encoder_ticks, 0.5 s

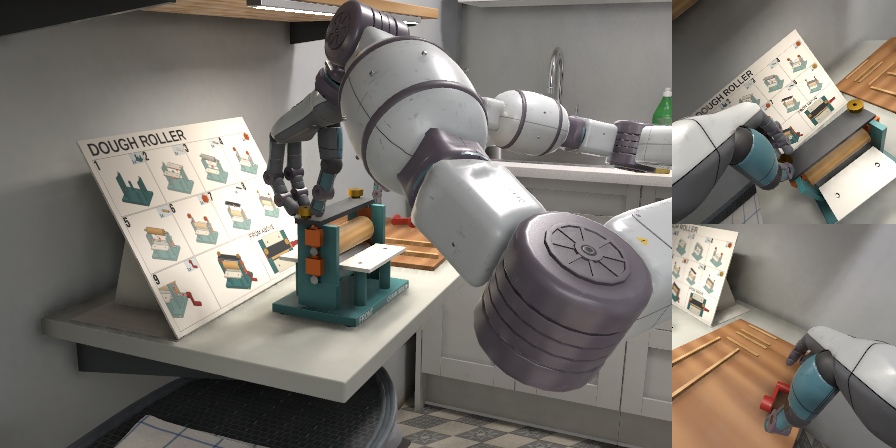R joints 110 62 -64 104 87 -60 30, 788 -233 934, -9 36 -93, 96 29 2, 64, tips 21 1 153, 21 115 155, 9 54 93. L joints 110 66 -47 114 74 -88 32, 717 339 1042, 0 0 -100, -99 17 0, 13, tips 22 -41 153, 34 -74 155, 9 -76 154. Torso joints 280. Base. Camera 232 1228 1249, 43 -87 -23, -90 -44 0
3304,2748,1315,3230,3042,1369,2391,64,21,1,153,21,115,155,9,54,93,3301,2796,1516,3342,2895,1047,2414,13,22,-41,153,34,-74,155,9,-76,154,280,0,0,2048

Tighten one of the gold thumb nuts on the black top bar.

3303,2749,1314,3230,3042,1371,2390,64,21,0,153,21,116,155,9,54,93,3276,2794,1543,3268,3069,1108,2076,0,24,-66,144,31,-62,151,9,-65,149,281,0,0,2048
